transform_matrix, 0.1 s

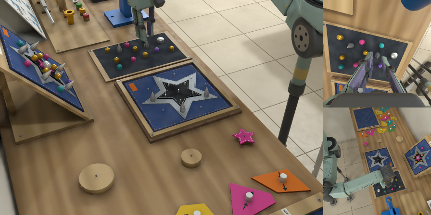R 553 -365 54, 0 0 -100, -98 -20 0, 22. Base. Camera 979 637 681, -32 -69 -65, -90 44 -2
matrix: 0.195 -0.981 0.002 0.553 -0.981 -0.195 0.002 -0.365 -0.002 -0.003 -1.000 0.054; gripper: 0.022
base: 0.000 0.000 0.000

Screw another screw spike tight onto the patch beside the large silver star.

matrix: 0.206 -0.979 0.004 0.553 -0.979 -0.206 0.000 -0.366 0.001 -0.004 -1.000 0.053
